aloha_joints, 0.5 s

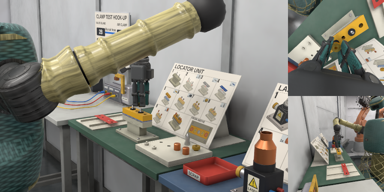R joints 117 28 67 111 110 73 -42, 651 1 151, 0 0 -100, 89 45 0, 24. Torso joints 575. Camera -411 -1201 520, 65 73 -21, 74 -67 0
[2.047, 0.493, 1.169, 1.938, 1.916, 1.281, -0.729, 0.22, 0.575]

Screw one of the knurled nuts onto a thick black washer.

[2.034, 0.491, 1.158, 1.942, 1.899, 1.266, -0.722, 0.13, 0.575]
